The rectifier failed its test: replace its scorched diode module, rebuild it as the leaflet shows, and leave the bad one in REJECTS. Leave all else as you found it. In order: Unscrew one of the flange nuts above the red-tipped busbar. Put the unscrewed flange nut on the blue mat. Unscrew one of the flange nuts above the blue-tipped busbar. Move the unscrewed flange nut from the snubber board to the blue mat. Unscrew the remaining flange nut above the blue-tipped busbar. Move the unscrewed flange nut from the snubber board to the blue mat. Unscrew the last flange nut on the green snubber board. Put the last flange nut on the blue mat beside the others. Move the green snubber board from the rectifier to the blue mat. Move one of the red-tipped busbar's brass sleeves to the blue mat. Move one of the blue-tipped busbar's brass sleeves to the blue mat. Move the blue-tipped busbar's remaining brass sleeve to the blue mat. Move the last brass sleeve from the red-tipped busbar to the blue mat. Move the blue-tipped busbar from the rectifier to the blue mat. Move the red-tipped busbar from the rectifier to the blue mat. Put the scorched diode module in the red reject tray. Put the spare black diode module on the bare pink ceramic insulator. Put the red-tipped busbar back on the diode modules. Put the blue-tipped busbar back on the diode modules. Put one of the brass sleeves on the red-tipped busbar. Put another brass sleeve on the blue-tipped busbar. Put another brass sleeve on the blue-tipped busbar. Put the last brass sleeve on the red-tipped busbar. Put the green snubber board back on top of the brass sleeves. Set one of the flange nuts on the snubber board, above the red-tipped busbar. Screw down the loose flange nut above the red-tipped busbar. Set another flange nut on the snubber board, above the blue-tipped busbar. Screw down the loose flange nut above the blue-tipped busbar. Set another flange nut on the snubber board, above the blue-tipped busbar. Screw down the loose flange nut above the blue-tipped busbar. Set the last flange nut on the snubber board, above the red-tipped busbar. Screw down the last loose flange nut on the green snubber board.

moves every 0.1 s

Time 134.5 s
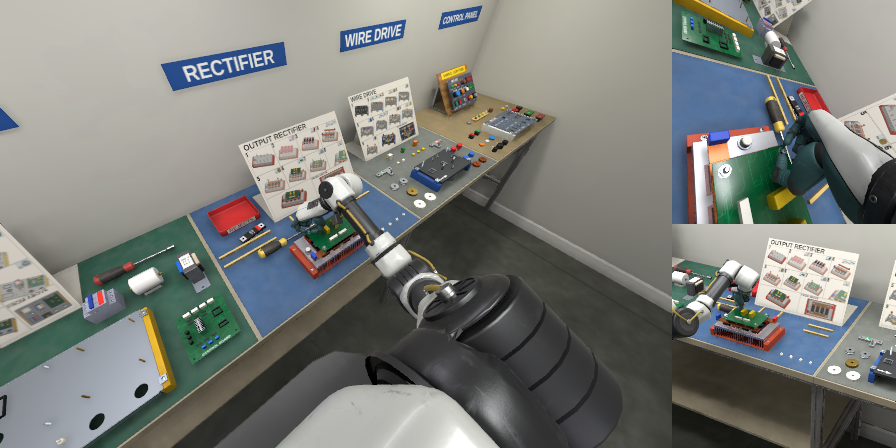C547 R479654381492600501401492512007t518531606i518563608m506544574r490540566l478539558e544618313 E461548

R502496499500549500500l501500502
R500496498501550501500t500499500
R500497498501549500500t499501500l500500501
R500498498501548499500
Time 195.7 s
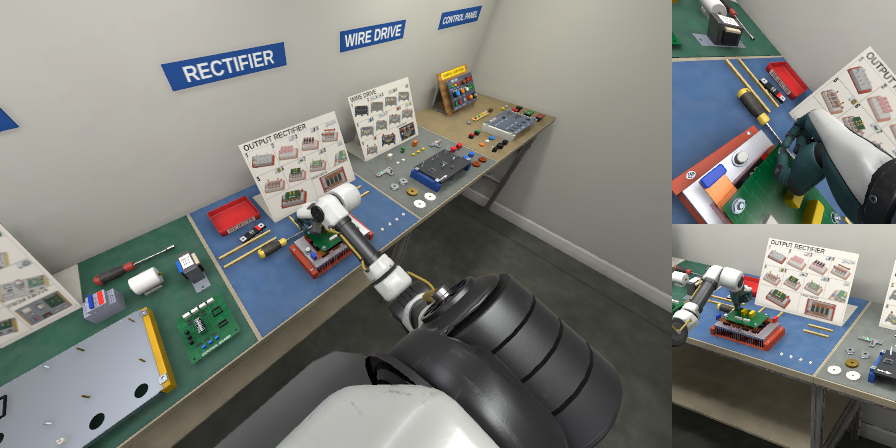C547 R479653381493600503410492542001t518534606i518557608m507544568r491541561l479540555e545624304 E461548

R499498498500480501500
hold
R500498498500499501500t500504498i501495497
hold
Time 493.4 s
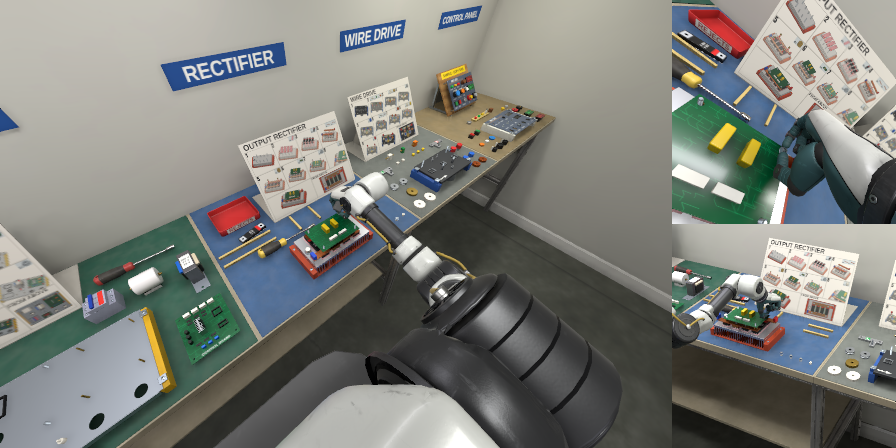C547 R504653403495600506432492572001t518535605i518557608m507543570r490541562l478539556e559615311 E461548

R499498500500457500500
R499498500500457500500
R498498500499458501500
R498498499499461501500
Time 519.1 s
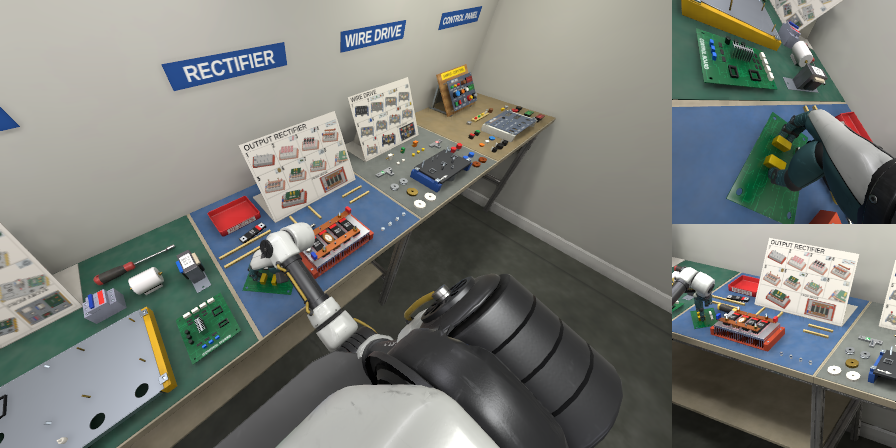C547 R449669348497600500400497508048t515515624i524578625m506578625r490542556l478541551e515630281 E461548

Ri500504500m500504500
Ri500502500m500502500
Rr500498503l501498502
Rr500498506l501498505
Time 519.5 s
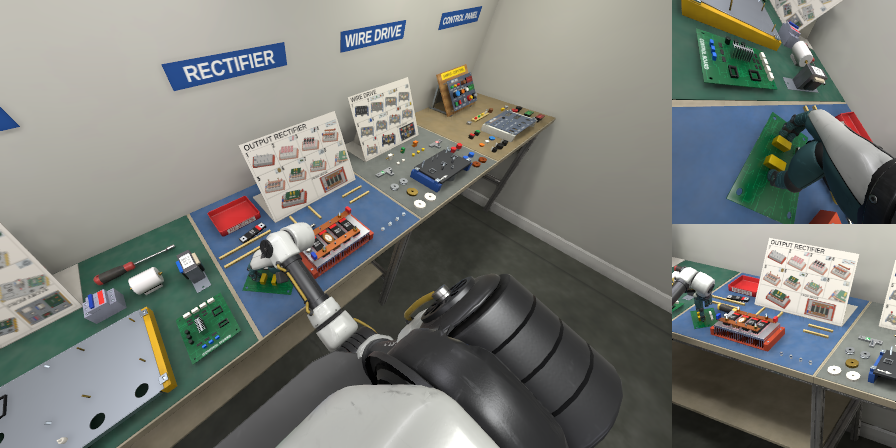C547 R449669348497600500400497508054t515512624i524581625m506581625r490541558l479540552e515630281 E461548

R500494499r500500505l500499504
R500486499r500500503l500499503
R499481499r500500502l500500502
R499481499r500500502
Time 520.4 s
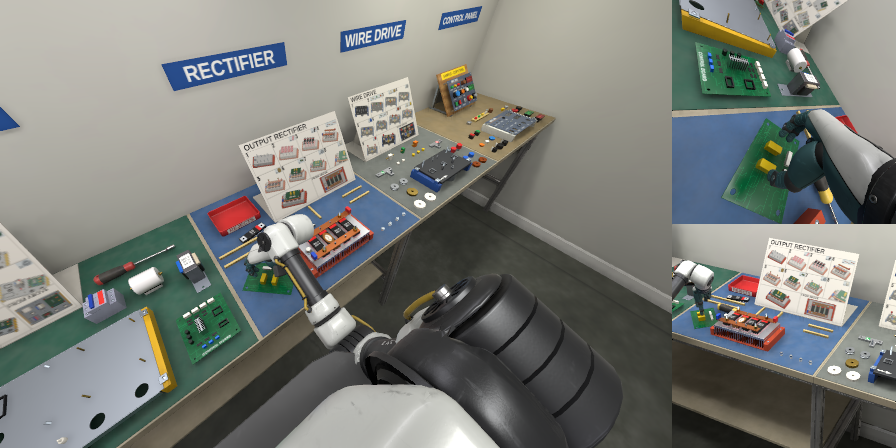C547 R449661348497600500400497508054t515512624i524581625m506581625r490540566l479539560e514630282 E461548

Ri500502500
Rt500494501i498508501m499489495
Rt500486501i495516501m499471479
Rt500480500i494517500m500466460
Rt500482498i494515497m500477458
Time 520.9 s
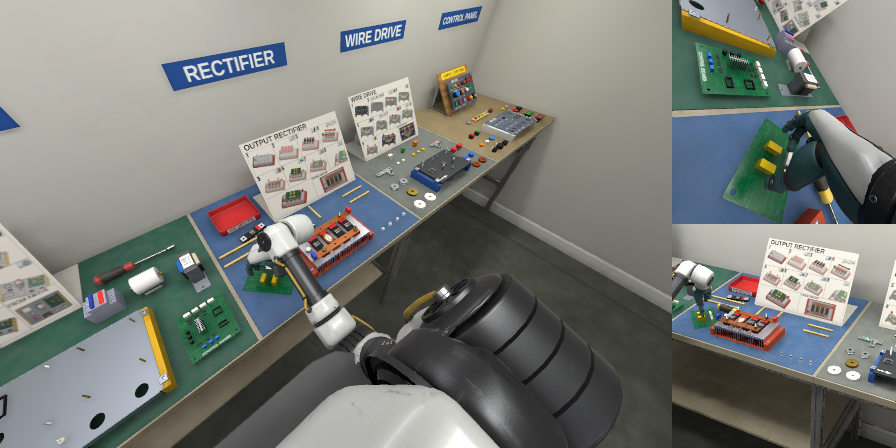C547 R449661348497600500400497508061t515499625i519597626m505552602r490541566l479539560e514630282 E461548

Rm501491476
Rm501497492
Rm500500496
Rm500501496
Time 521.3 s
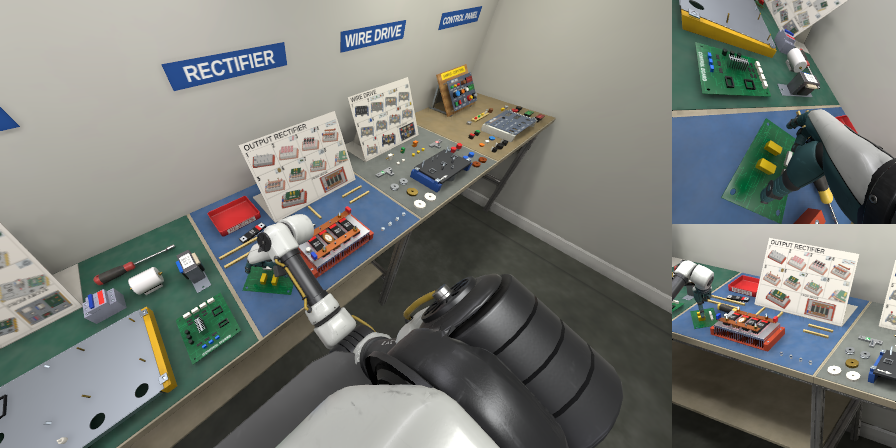C547 R449661348497600500400497508071t515488623i516605624m506543577r490541566l479539560e514630282 E461548

hold
R500497499t500510502i499490502
R500488499t500516500i499482497
R501479500t500515499i500484496
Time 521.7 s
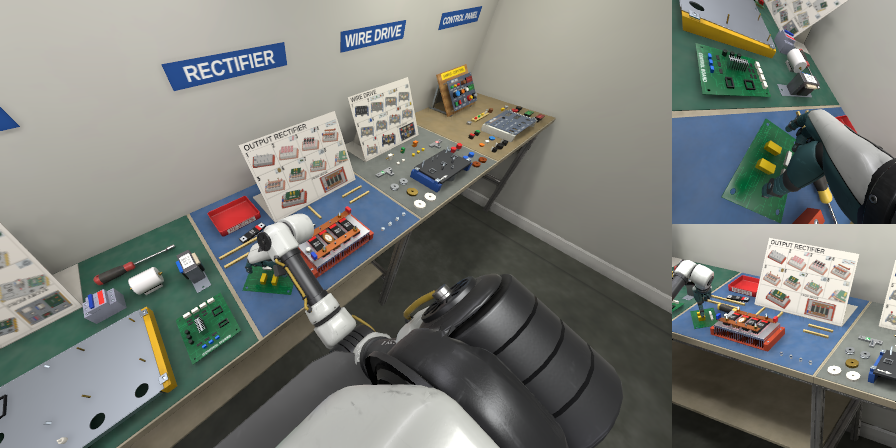C547 R449660348497600500400497508057t515497625i515594625m506544574r490541566l479539560e514630282 E461548

R502474501500502500500t500510494i501486486
R504474504500504500500t500510488i501488486
R507475508500507500500t501510485i501490489
R511479511500510500500t501512488i501490496
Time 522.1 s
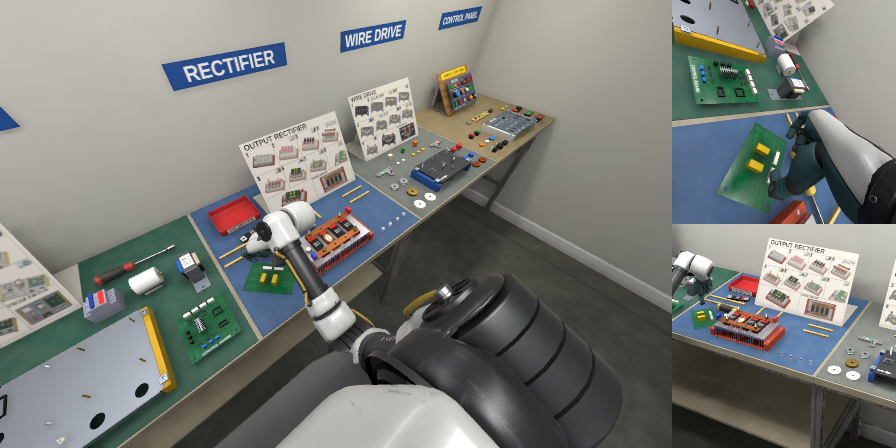C547 R451649350497600500401496514032t516513613i516576609m506544574r490541566l479539560e514629285 E461548

R515485514500513500500t501512494i501494499
R517491517500515500500t501510498i501495500
R517495518500516500500t501508499i501495500
R517498518501516500500t499498499i500497499m500500499l500500499
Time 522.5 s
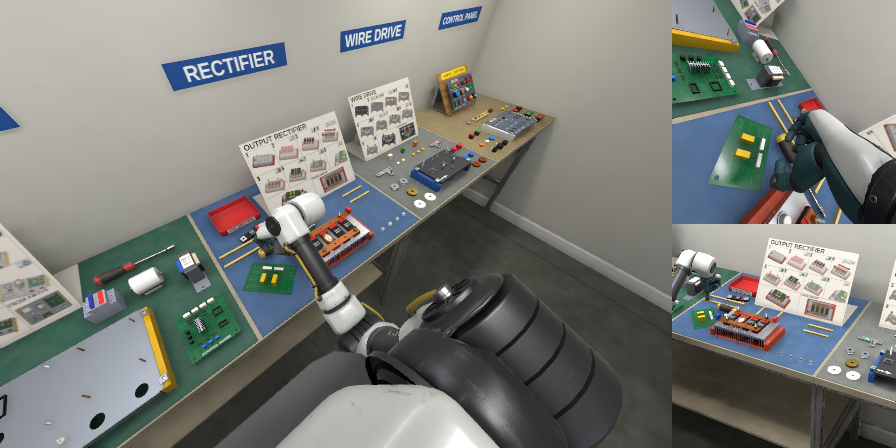C547 R458645357496600501406496534016t517526607i517568608m506544574r490541566l479539560e519630288 E461548

R518499518501516500500t500497500i500497500m501500500l500500499
R518499519500517500500t500501500m500500501l500501500
R518498519500517500500m500500501l500500501
R517499518500516499500t500504500
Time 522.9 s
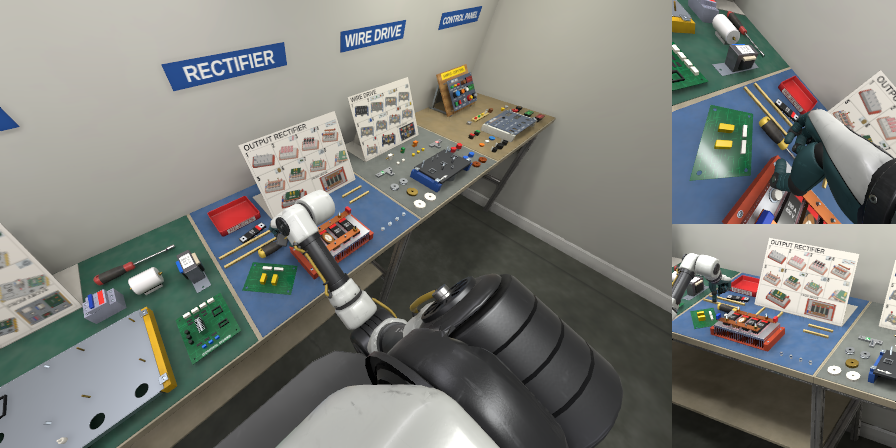C547 R465645365496600502417496555014t517526606i517566608m506544575r490540566l479539560e525630291 E461548

R518499518501516499500t500503499i500496499m500500499r500500499l500500499
R518499518501516500500t500502500i500500499r500499500l500500499
R518499518500517500500i500501500
R517499518500516500500m500500501r500500501l500500501
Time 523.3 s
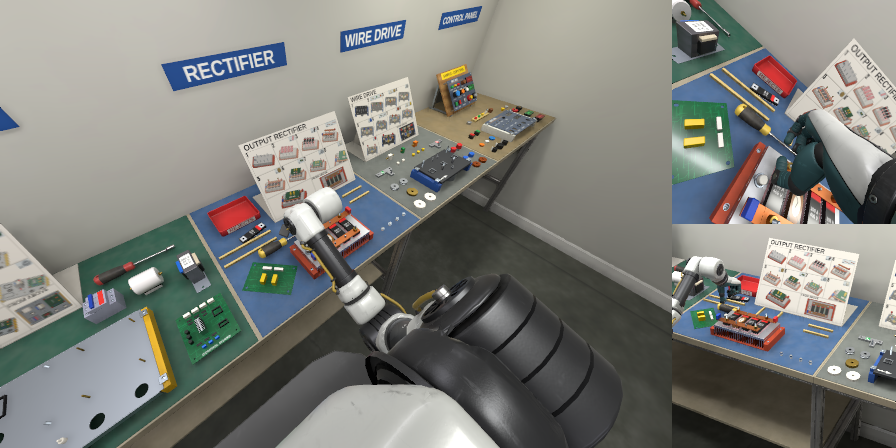C547 R473646374497600502432497573011t517529606i518565607m506544574r490540566l478539559e530629294 E461548

R517500519501516499500
R516504517501515499500
R511512511500510500500
R505520505500505500500
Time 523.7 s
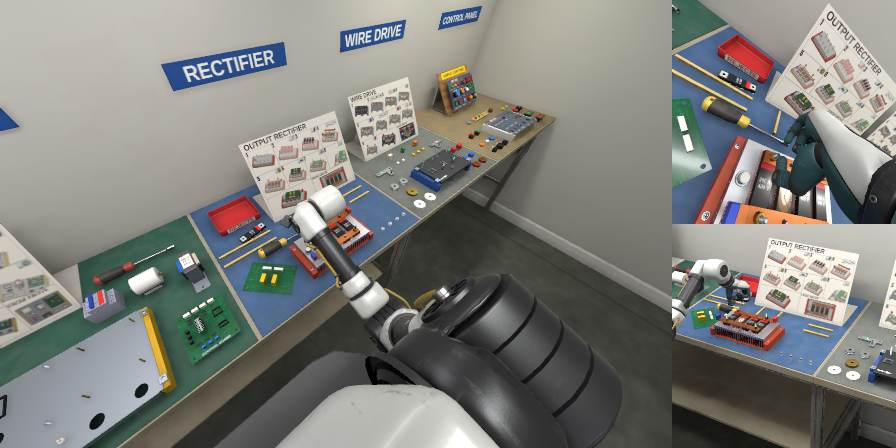C547 R479648381498600503448497585011t517529606i518566608m506543575r490540567l478539560e532629296 E461548

R501523500
R499521499
R499513498
R500504499
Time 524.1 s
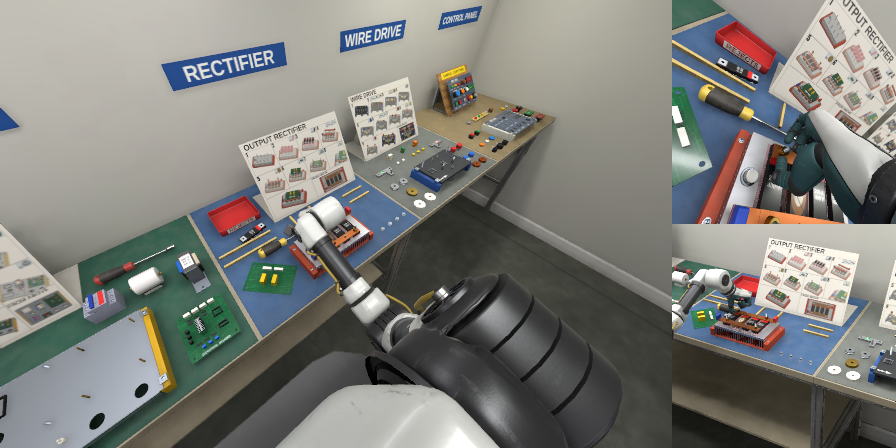C547 R479657381498600503449497586011t517529606i518566608m506543575r490540567l478539560e533629293 E461548

hold
hold
Rt500505500i500495500
hold
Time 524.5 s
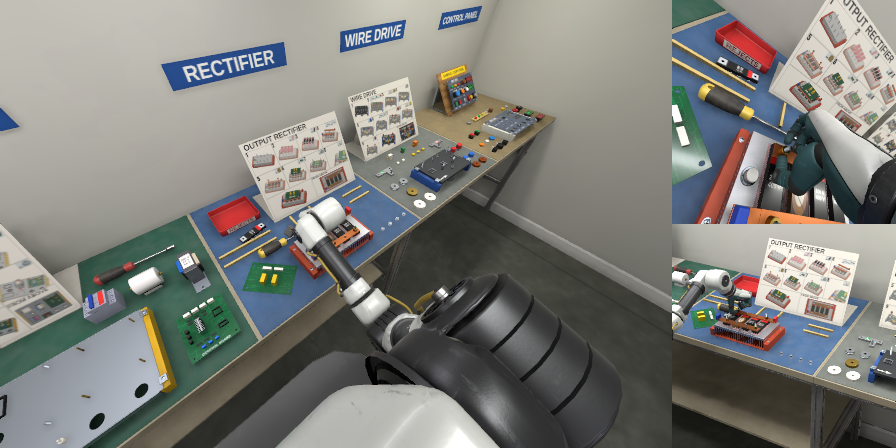C547 R480657381498600503449497586007t517531606i518563608m506543575r490540567l478539560e533629293 E461548

Ri501495500
Ri501495500
Rt500496500i500495500
Rt501497500i500499500
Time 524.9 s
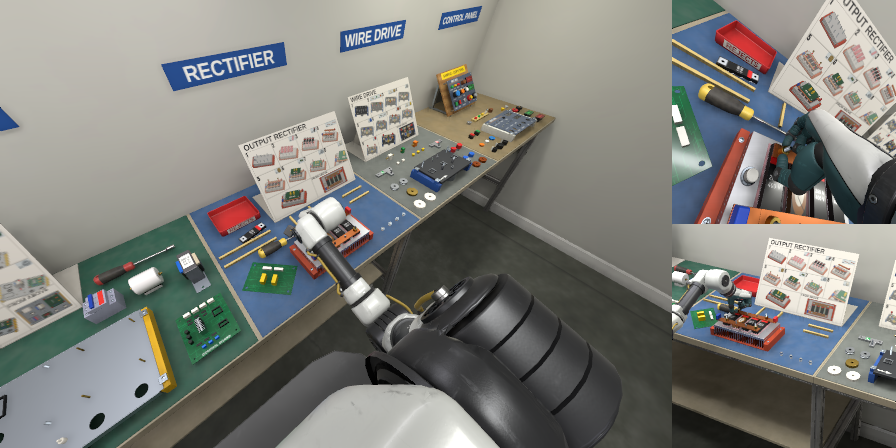C547 R480657381498600503449497586005t517531607i518558608m506543575r490540567l478539560e533629293 E461548

Rt501501499i500499499m500500499r500500499l501500499
Rt501505498i501497497m500500497r500500497l501500497
Rt500507497i501494497
Rm500500497r500500497l501500497
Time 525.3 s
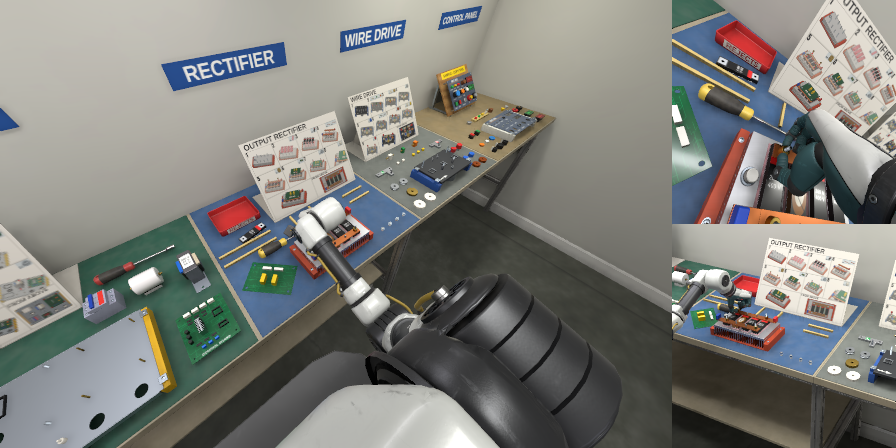C547 R480657381498600503449497586003t518533606i519558607m506544572r490540564l479539557e533629293 E461548

R500497499m500500497r500500497l501500497
R499492499i501494498m500500497r500500497
R499485499m500500497r500500497l500500498
R499482499i501494497m500500497r500500497l500500498
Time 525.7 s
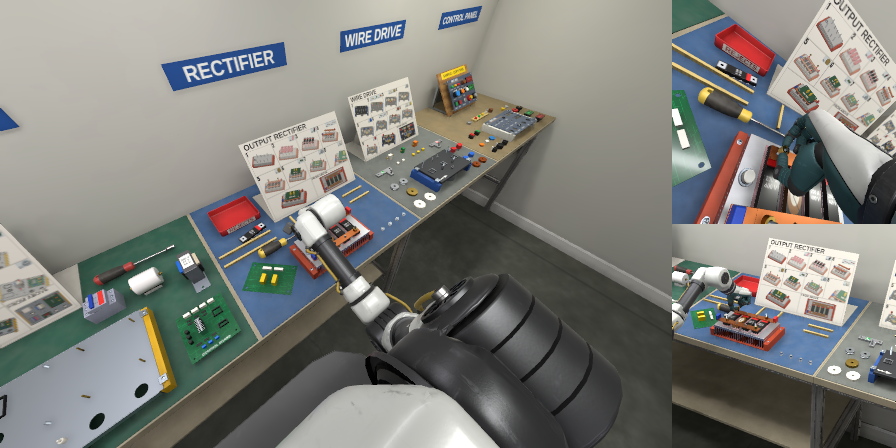C547 R479654381498600503449496586002t518534606i518558608m507544568r491540560l479539554e533629294 E461548

R501481500
R508480505500501500500m500500497r500501498l500501498
R517481513500502500500
R532488525500503500500
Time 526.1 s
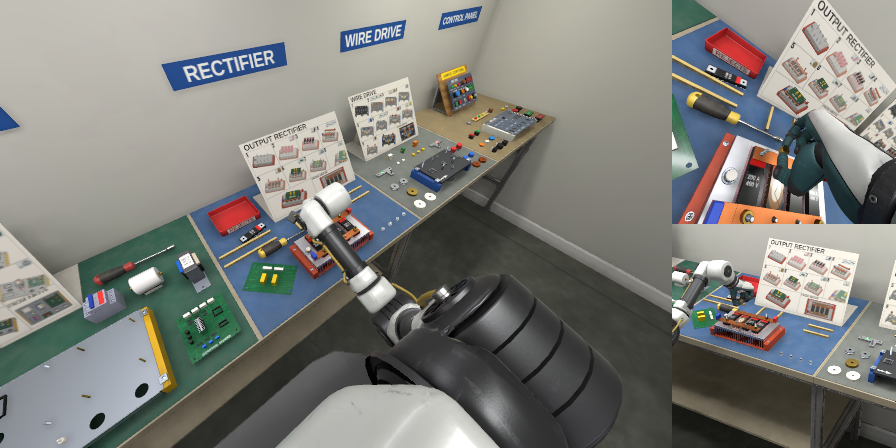C547 R484646385498600503451496587002t518534606i518558608m507544565r491541558l479540552e536627299 E461548

R544496534500504500500m500501498r499501498l500501499
R551502539500505500500
R551502539500506500500
R550501539500506500500r500502499
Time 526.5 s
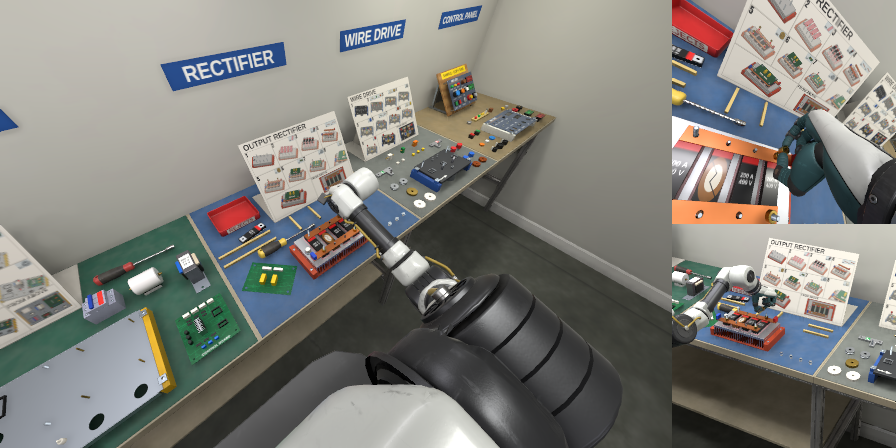C547 R505648402499600503457497590003t518534606i518558608m507545563r490541556l478541551e554618310 E461548

R550501538501505500500
R550505538501505500500
R547512536501505500500
R535529527501504500500
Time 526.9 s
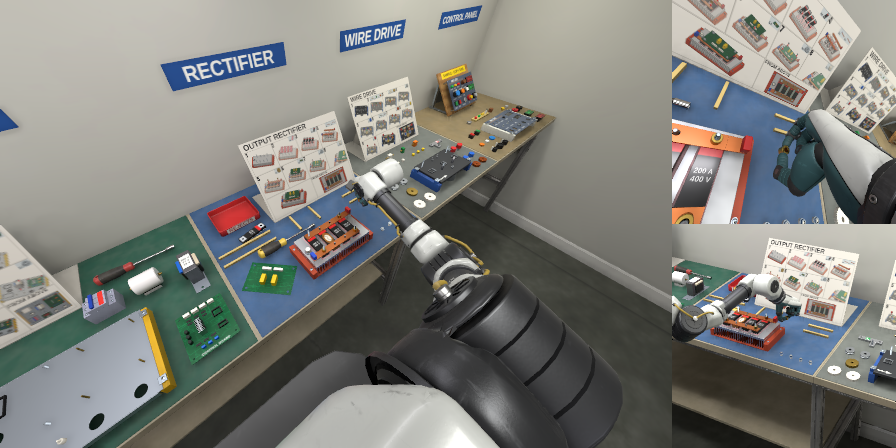C547 R525652418498600503464497593003t518534606i518558608m507545563r490543556l478541551e562609318 E461548

R522545517
R509548506
R502539500
R498528498
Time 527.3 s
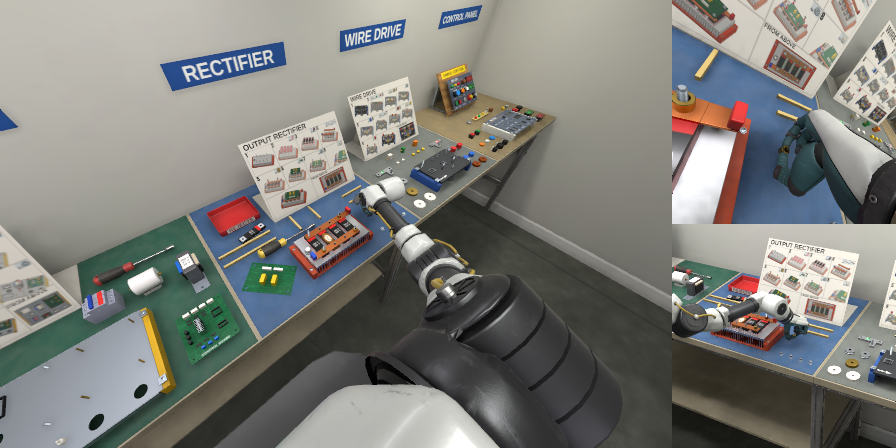C547 R530670421498600503465497594003t518534606i518558608m507545563r490543556l478541551e555611319 E461548

R498518498
R499509498
hold
hold
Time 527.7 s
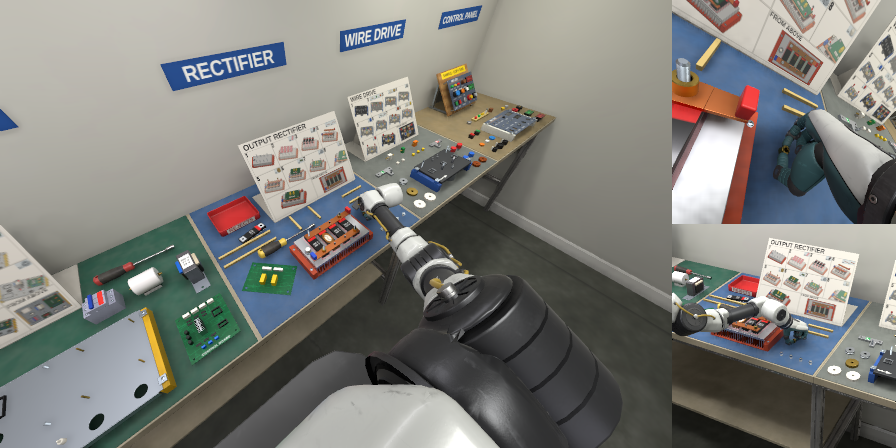C547 R529674421499600504465496594003t518534606i518558608m507545563r490543556l478541551e551612319 E461548

hold
hold
Rt501503498i501495497
Rt500501499i500498499
Rt500499500i500501500
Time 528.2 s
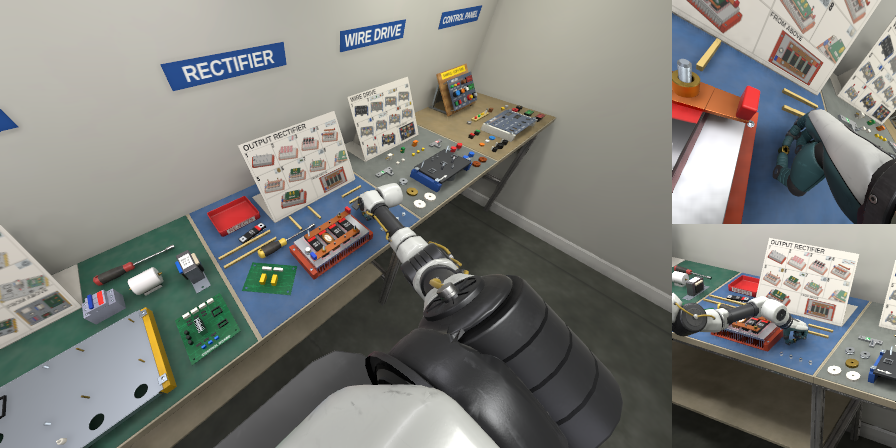C547 R529674421499600504465496594003t518534606i518558608m507545563r490543556l478541551e551612319 E461548

Rt500496500i500503500
Rt499494501i499505500
Rt499494501i499507499m500499505r500498504l500500503
Rt499498500i499505500m500500506r500499504l500499503
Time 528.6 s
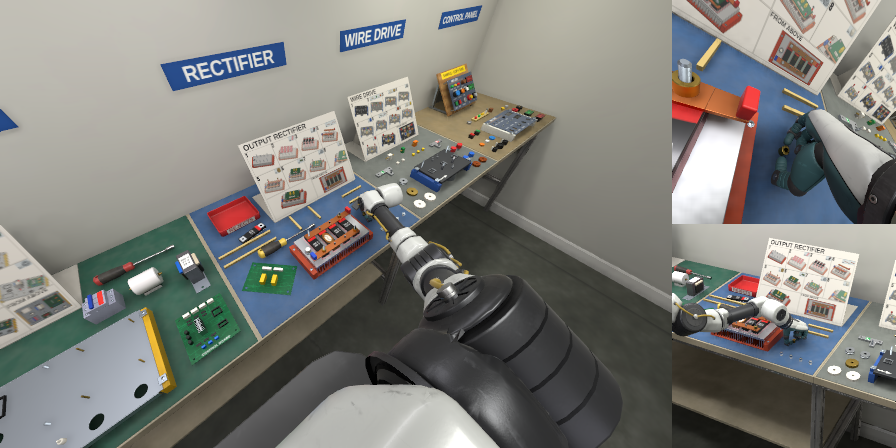C547 R529674421499600504465496594012t517527607i518565607m507544566r490542558l478541553e551612319 E461548

Rm500500506r500498507l500499504
R500496499m500500506l500498504
R499489499m500499505r500500503l500500503
R499480498r500500502l500500502
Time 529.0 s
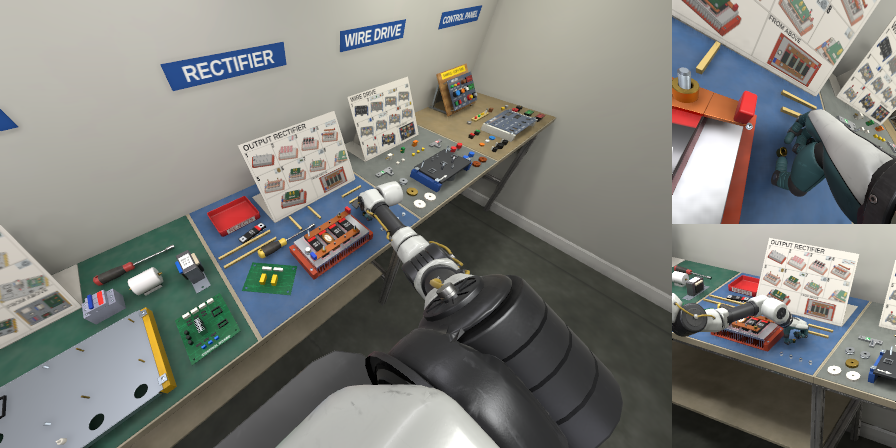C547 R529672421499600504465496594012t517528606i517566608m507543573r490541564l478540557e552611319 E461548

R498467496r500500502l501500502
R496455492
R489450482500499500500r500500501
R480454469500497500500l500500501
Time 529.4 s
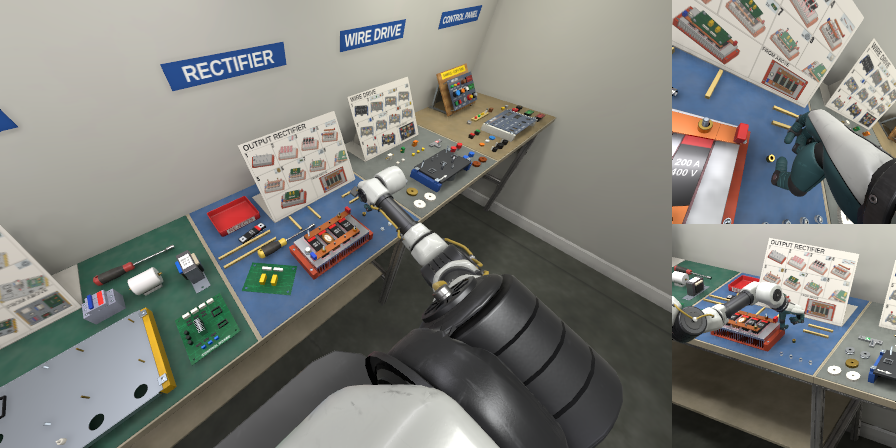C547 R526655416499600504464496593012t517528606i517566608m507543574r490540566l479539559e561610317 E461548

R472468457499496500500
R467482450499496500500
R465493448499495500500
R464497447499495500500
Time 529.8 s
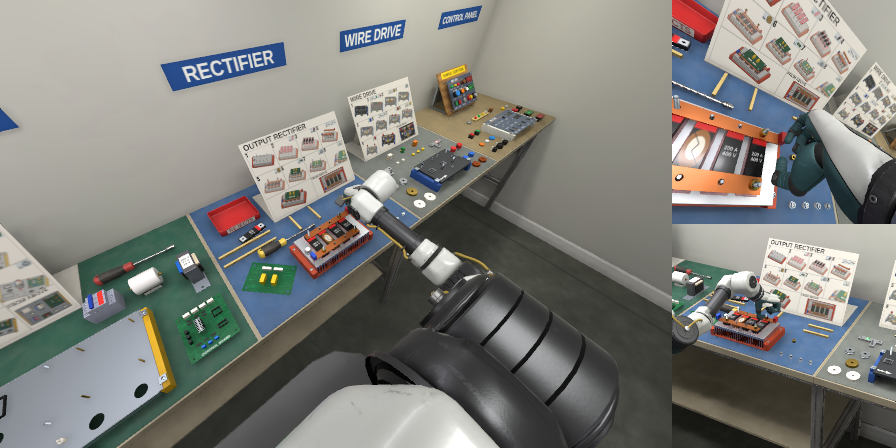C547 R513648396499600504458496591012t517528606i517566608m507543574r490540566l479539559e569612309 E461548

R463498446499495500500
R464499447499495500500
R464499447499495500500
R465500450499495500500
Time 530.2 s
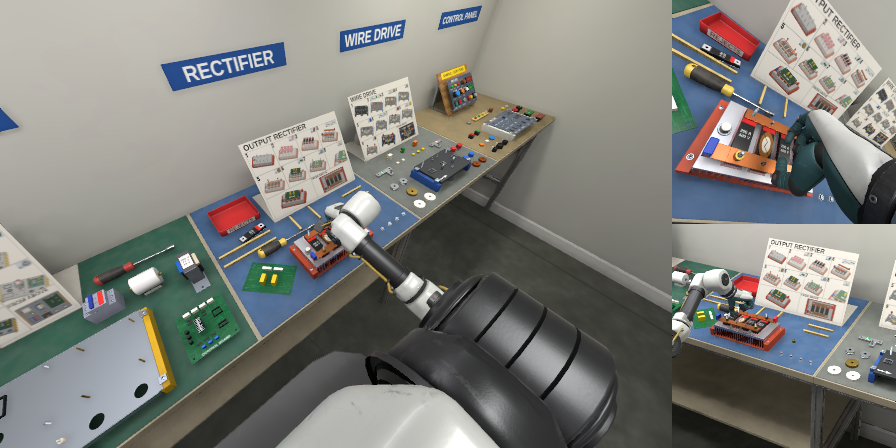C547 R499648374499600504452496588012t517528606i517566608m507543574r490540566l479539559e562623295 E461548

R473507462500496500500
R483515476
R492521489499499500500
R498521497
